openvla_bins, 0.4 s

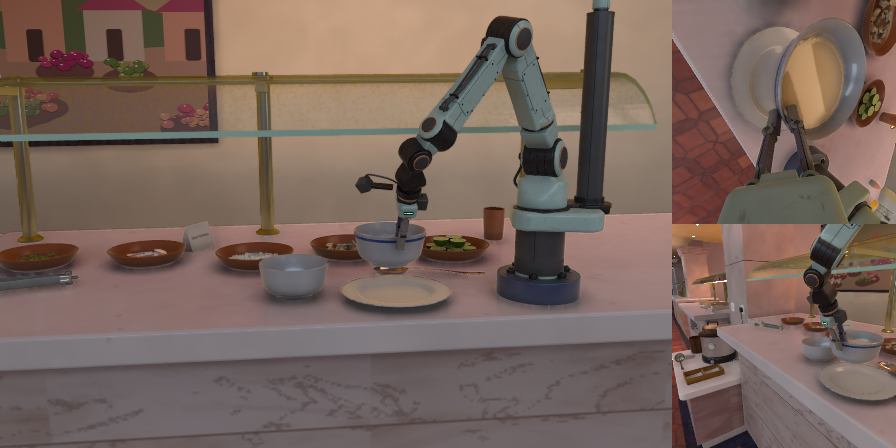R 125 29 1287, -7 75 66, -7 -66 75, 9. Camera 1463, -1 -98 -19

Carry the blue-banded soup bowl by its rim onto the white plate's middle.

133 165 136 128 130 128 0
